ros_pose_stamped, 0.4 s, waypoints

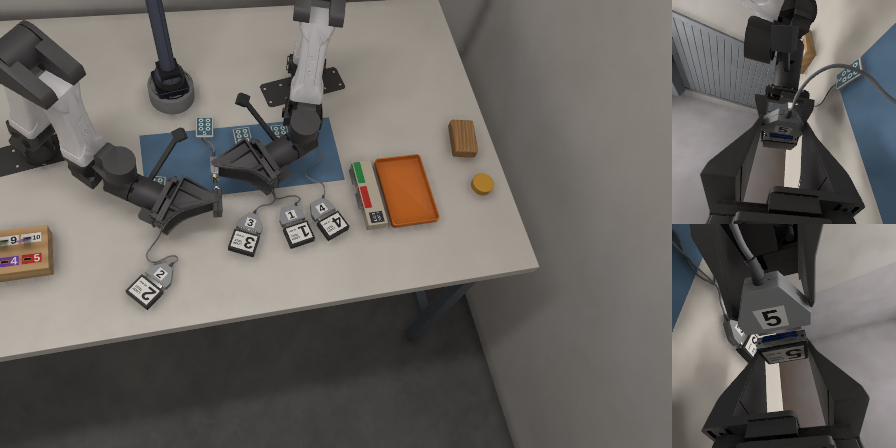R 336 -10 902, 68 72 -13, 23 -4 97, 54. L 276 18 920, 23 -97 -11, -21 6 -98, 52. Camera 887 -165 1984, -35 30 -89, 39 91 15
right_pose: {position: {x: 0.3361, y: -0.0101, z: 0.9017}, orientation: {x: 0.344, y: 0.667, z: 0.635, w: 0.183}}
right_gripper: {position: 0.0540}
left_pose: {position: {x: 0.2755, y: 0.0183, z: 0.9204}, orientation: {x: -0.158, y: 0.729, z: -0.666, w: 0.016}}
left_gripper: {position: 0.0520}

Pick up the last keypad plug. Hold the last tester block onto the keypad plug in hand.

right_pose: {position: {x: 0.3361, y: -0.0101, z: 0.9020}, orientation: {x: 0.344, y: 0.666, z: 0.636, w: 0.183}}
right_gripper: {position: 0.0440}
left_pose: {position: {x: 0.2804, y: 0.0180, z: 0.9176}, orientation: {x: -0.162, y: 0.726, z: -0.668, w: 0.012}}
left_gripper: {position: 0.0420}
